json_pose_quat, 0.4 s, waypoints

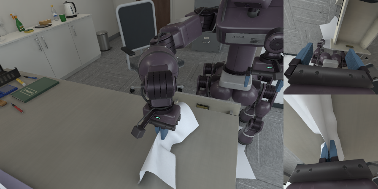R 969 -189 823, 0 1 -100, -2 -100 -1, 2. L 600 77 827, 0 0 -100, 0 -100 0, 94. Camera 1294 -42 1225, -69 -44 -58, -46 88 -11
{"right": {"position": [0.969, -0.189, 0.823], "rotation": [0.003, -1.000, 0.011, -0.001], "gripper": 0.002}, "left": {"position": [0.600, 0.077, 0.827], "rotation": [0.001, -1.000, 0.000, 0.001], "gripper": 0.094}}

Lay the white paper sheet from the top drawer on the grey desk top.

{"right": {"position": [0.970, -0.189, 0.785], "rotation": [-0.009, -1.000, 0.009, 0.001]}, "left": {"position": [0.600, 0.076, 0.827], "rotation": [0.000, -1.000, 0.000, 0.000]}}
